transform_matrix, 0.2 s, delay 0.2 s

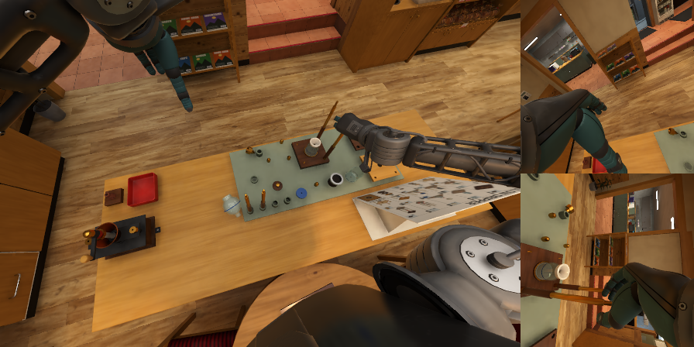R 391 -514 277, 30 -68 -67, 92 38 2, 30, tips 15 24 125, 24 69 125, 6 70 125, -10 40 66. L 531 -39 564, 0 0 -100, -100 0 0, 96, tips 15 12 123, 21 -106 124, 4 -106 125, -13 -107 122. Head -31 67. Camera 210 -30 797, 33 -20 -92, -52 -86 0
right matrix: -0.242 0.924 0.296 0.391 0.621 0.382 -0.685 -0.514 -0.746 0.018 -0.666 0.277; gripper: 0.030; thumb: 0.015 0.024 0.125; index: 0.024 0.069 0.125; middle: 0.006 0.070 0.125; ring: -0.010 0.040 0.066
left matrix: 0.001 -1.000 -0.001 0.531 -1.000 -0.001 0.000 -0.039 0.000 0.001 -1.000 0.564; gripper: 0.096; thumb: 0.015 0.012 0.123; index: 0.021 -0.106 0.124; middle: 0.004 -0.106 0.125; ring: -0.013 -0.107 0.122
head: -0.541 1.171

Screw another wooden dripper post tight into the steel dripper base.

right matrix: -0.215 0.873 0.437 0.391 0.390 0.487 -0.781 -0.510 -0.895 0.002 -0.445 0.250; index: 0.023 0.069 0.125; middle: 0.007 0.070 0.125
left matrix: 0.001 -1.000 0.000 0.531 -1.000 -0.001 0.000 -0.039 0.000 0.000 -1.000 0.564
